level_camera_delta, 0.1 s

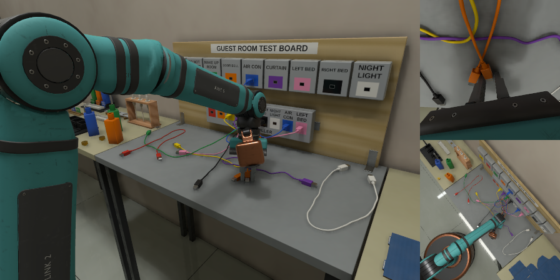R 95 430 698, -5 97 -26, 98 0 -20, 21. Camera 446, -2 39 92, 100 5 0

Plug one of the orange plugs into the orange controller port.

R500500500500500500479
